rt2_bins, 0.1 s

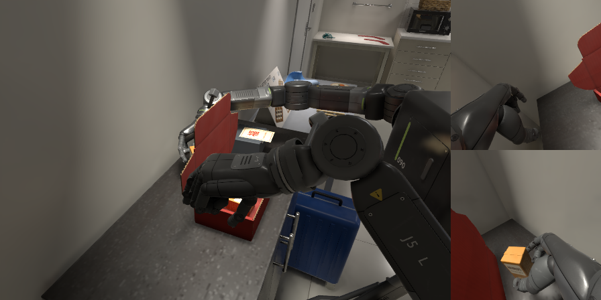R 609 -172 84, -30 76 -57, 93 36 0, 39, tips 15 9 125, 15 84 126, 6 44 74, -10 40 66, -21 39 60. L 522 245 271, 34 -7 -94, -92 19 -35, 41, tips 15 -8 125, 15 -85 126, 6 -44 74, -10 -40 66, -22 -39 60. Base. Camera 489 569 587, 3 -84 -54, -100 -5 2

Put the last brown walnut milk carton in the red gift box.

0 128 128 128 128 128 128 155 128 130 128 128 126 128 128 128 128 128 128 128 128 128 128 128 128 128 128 128 128 145 128 128 128 128 128 128 128 128 128 128 128 128 128 128 128 128 128 128
